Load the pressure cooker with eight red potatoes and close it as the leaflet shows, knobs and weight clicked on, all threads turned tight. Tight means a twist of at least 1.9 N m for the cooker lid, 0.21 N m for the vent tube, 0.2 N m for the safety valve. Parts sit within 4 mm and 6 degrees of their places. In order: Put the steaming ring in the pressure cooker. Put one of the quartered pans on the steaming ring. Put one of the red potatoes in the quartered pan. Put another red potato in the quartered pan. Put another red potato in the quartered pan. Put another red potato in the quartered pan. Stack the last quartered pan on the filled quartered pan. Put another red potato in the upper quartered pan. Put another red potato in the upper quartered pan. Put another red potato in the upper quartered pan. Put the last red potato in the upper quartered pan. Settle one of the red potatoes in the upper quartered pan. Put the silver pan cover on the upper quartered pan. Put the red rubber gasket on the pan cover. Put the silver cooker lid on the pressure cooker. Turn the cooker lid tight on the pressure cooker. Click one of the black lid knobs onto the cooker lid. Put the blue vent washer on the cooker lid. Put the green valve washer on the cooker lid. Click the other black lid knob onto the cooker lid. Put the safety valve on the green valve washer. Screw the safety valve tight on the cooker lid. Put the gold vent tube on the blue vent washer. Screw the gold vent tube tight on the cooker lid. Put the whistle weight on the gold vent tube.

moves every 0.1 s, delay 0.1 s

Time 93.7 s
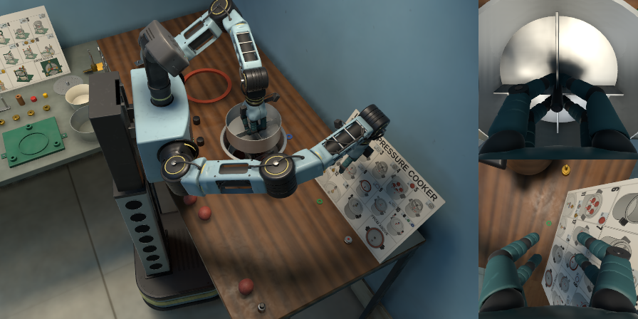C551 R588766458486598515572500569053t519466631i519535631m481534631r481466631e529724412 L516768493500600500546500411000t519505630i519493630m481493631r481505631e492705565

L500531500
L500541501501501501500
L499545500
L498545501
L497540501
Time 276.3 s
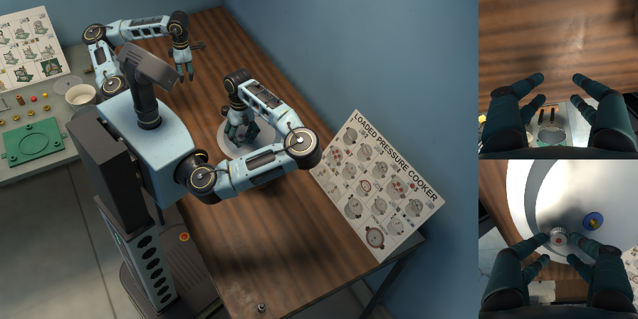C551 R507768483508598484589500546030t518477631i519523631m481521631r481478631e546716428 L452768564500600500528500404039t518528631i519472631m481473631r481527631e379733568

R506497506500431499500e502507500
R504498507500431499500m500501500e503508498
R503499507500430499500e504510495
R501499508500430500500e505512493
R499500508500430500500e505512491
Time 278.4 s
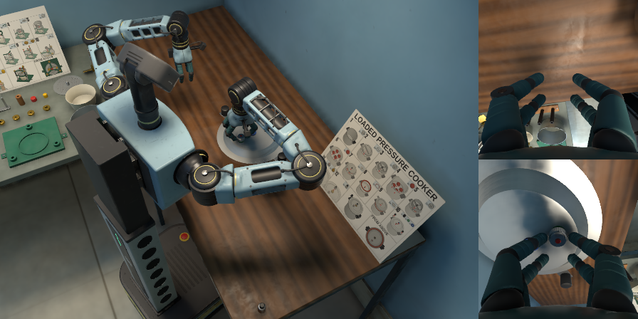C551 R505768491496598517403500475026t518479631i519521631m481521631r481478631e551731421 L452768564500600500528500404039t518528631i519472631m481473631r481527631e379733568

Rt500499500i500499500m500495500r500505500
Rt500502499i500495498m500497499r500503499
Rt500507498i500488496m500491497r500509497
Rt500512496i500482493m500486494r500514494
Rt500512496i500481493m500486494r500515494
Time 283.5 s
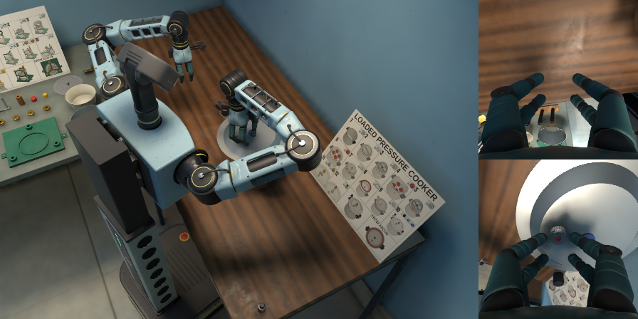C551 R509767485516598493539500592031t518477631i519524631m481523631r481477631e547720428 L452768564500600500528500404039t518528631i519472631m481473631r481527631e379733568

R499500508500430500500e504510491
R497499507500430500500e504510490
R495500506500430500500e504512490
R494500505500431500500
R493500505500431500500
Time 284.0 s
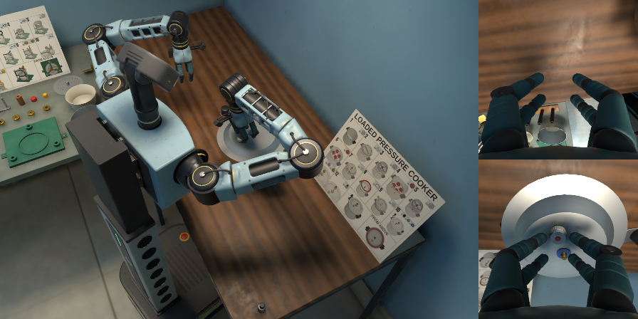C551 R509767489514598510443500582031t518477631i519524631m481523631r481476631e549724425 L452768564500600500528500404039t518528631i519472631m481473631r481527631e379733568

R491499503500430500500
R491500502500432500500
R492503500501441500500
R494505499501454500500e502510494
R496505498501472500500
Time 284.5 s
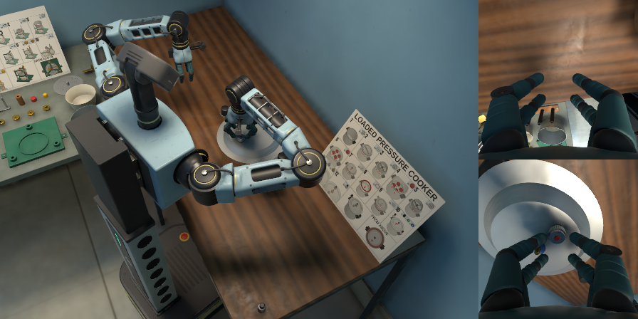C551 R505767491500598517400500500031t518477631i519524631m481523631r481476631e551731422 L452768564500600500528500404039t518528631i519472631m481473631r481527631e379732568

R498502498500486499500
hold
R499500499
R499500499500500500500
hold
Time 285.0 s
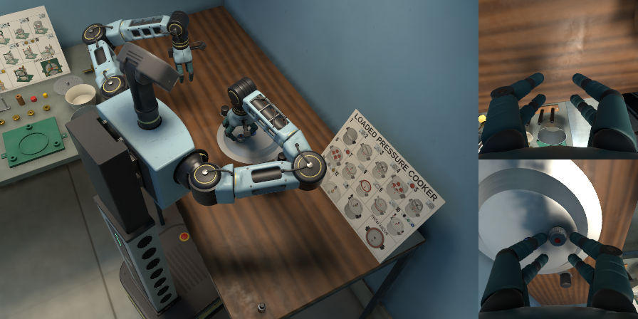C551 R504768491496598517403500475031t518477631i519524631m481523631r481476631e551732421 L452768564500600500528500404039t518528631i519472631m481473631r481527631e379733568

Rt500504500i500495500m500495500r500505500
hold
Rt500504500i500495500m500495500
Rt500499500i500495500m500495500r500505500
Rt500501500i500498500m500499500r500501500
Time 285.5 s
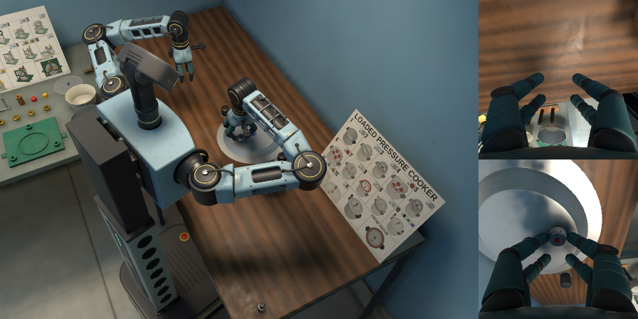C551 R504769491496598517403500475024t518480631i519519631m481518631r481481631e551732421 L452768564500600500528500404039t518528631i519472631m481473631r481527631e379733568

Rt500506498i500492497m500493498r500507498
Rt500511496i500486494m500488495r500512495
Rt500513495i500483492m500484493r500516493
R501499499500506500500t500512496i500483493m500489495r500512495
R502499499500517500500t500512496i500482493m500493497
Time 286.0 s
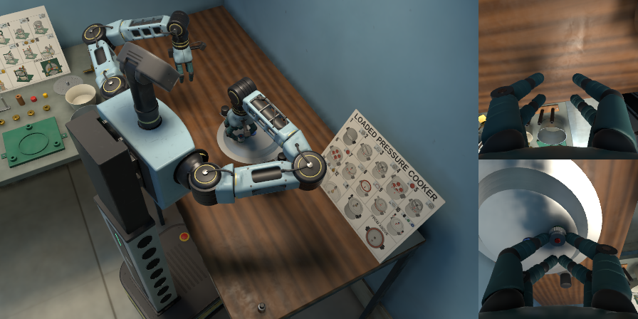C551 R504769491496598517403500475020t518481630i519517631m481506627r481493627e551732421 L452768564500600500528500404039t518528631i519472631m481473631r481527631e379733568

R504499499500533500500
R506499498500549500500
R508499497500561500500
R508499495501567500500e497487507
R507499494500569500500e496485510
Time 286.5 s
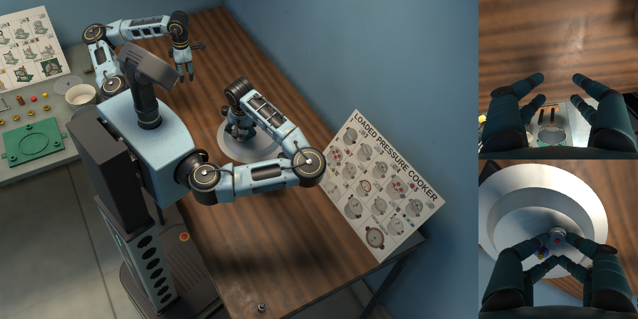C551 R507769491506598517405500532020t518481630i519517631m481506627r481494627e550730422 L452768564500600500528500404039t518528631i519472631m481473631r481527631e379733568

R506499492500570500500e496484510
R505499491500570500500e495486512
R503499490500570499500e496487511
R501499489500570499500e496489510
R500499489500570500500e495485507
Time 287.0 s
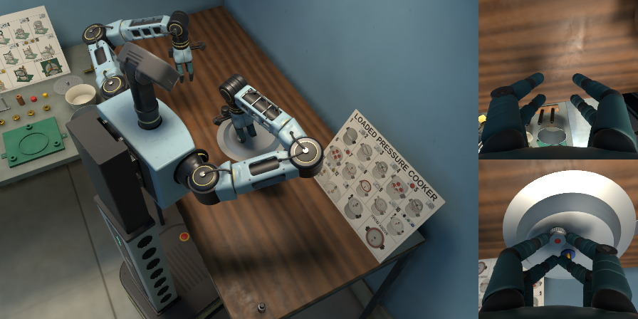C551 R510769488517598504476500597020t518482630i519517631m481506627r481494627e549724426 L452768564500600500528500404039t518528631i519472631m481473631r481527631e379733568

R498499489500570500500e493479504
R496499489500570500500e494479501
R494499490500570500500e495484501
R493499491501570500500e496490500
R492500493500569500500e498492497
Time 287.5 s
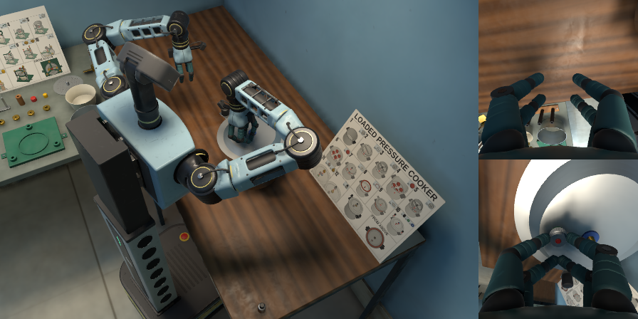C551 R509769484513598487569500572020t518482630i519518631m481506627r481494627e546717428 L452768564500600500528500404039t518528631i519472631m481473631r481527631e379733568

R490500495500569500500
R490499497500570500500
R490499498500570500500
R491499499500564500500
R492500500500553500500
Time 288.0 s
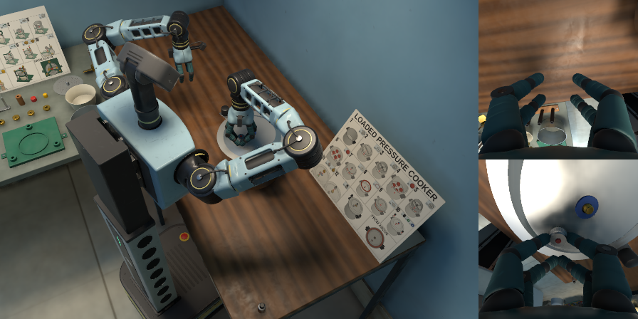C551 R505769482497598482598500481020t518482630i519518631m481506627r481494627e546714427 L452768564500600500528500404039t518528631i519472631m481473631r481527631e378733568

R494500500500537500500e499495493
R497500500501521500500
R498499499
hold
hold
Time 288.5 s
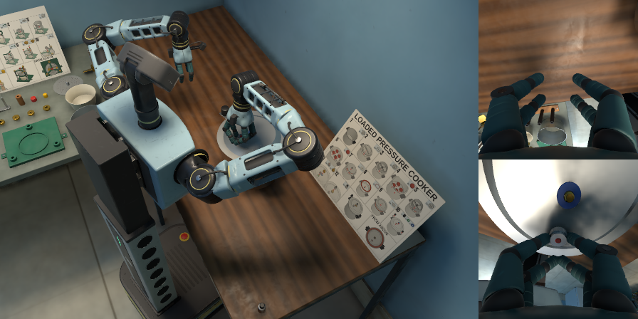C551 R503769483490598485582500442020t518482630i519518631m481506627r481494627e545712424 L452768564500600500528500404039t518528631i519472631m481473631r481527631e378733568

R499499498500499500500
Rt500507498i500485494m500496498r500504498
Rt500502499i500495498m500499499r500501499
R499498498t500499500i500501500m500501500r500499500
Rt500497500i500503500m500503500r500497500
R500498499500497500500t500496500i500504500m500504500r500496500
R501500499500488500500
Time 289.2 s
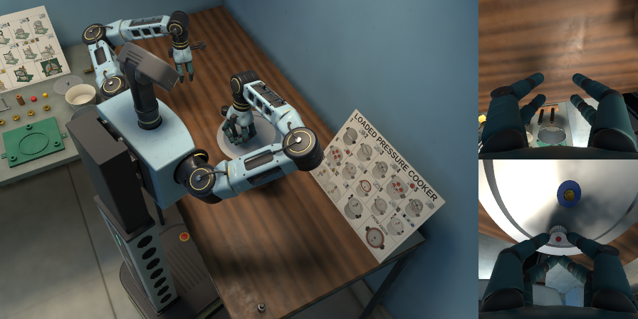C551 R503768483490598485582500443025t518480630i519521631m481508627r481492627e545712424 L452768564500600500528500404039t518528631i519472631m481473631r481527631e379733568

R503501498500476500500t500499500m500507501r500493501
R505502497500459500500m500510503r500491503
R507501497500445500500t500500501m500510504r500490504
R508500498500435500500t500499501m500508503r500492503e501506509
R509499499500431500500m500506502e500505508
